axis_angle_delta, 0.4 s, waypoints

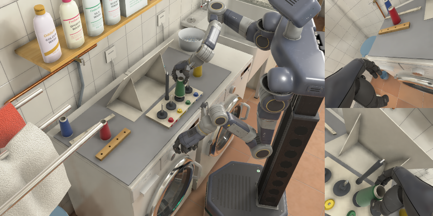R 471 -120 158, 0 0 -100, 90 -44 0, 33, tips 15 23 124, 24 71 125, 6 71 125, -10 43 55, -22 42 50. L 390 283 110, 0 0 -100, -94 -34 0, 51, tips 15 -14 124, 24 -80 125, 7 -80 125, -10 -40 66, -21 -39 60. Base. Camera 339 1181 1229, 12 -71 -70, -98 -17 0

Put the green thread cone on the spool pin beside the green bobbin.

right position: -0.1 0.0 -2.3; rotation: 0.74 -0.38 0.55 0.1; gripper: 1.8; thumb: 0.1 1.5 -0.3; index: -0.1 -0.7 -0.2; middle: 0.0 -0.7 -0.2; ring: 0.0 -0.1 0.0; little: 0.0 0.0 0.0
left position: 0.0 0.0 0.0; rotation: 0.81 0.56 0.19 0.1; gripper: 5.0; thumb: 0.0 0.0 0.0; index: 0.0 0.0 0.0; middle: 0.0 0.0 0.0; ring: 0.0 0.0 -0.1; little: 0.1 0.0 0.0
base: 0.0 0.0 0.0
